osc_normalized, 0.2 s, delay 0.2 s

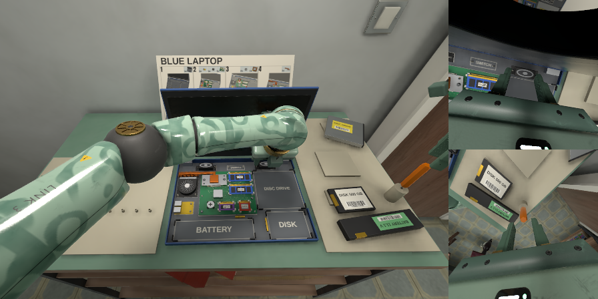R 423 -474 180, 0 -1 -100, 84 -55 0, 34. L 531 -134 43, 34 0 -94, 1 -100 0, 49. Base. Head -1 47. Camera 151 -2 509, 68 -1 -73, -1 -100 0

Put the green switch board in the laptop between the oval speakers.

[0.000, 0.000, 0.000, 0.000, 0.000, 0.000, 0.38, -0.073, 0.295, 0.055, 0.011, 0.034, -0.118, 0.49, 0.000, 0.000, 0.000, 0.000, 0.000]
